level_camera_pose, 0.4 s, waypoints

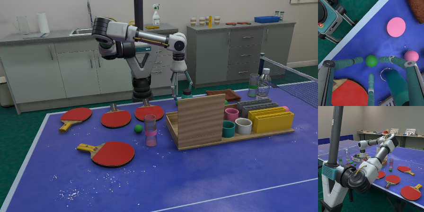R 85 516 1163, 0 100 0, 48 0 -88, 49, tips 0 -31 200, 27 15 200, -27 16 200. Base. Camera 576, -2 44 90, 100 4 0
R521629541500600500548500412049t500500500i500500500m500500500 B500500500

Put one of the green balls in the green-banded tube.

R521631541500600499547500412050t500499500
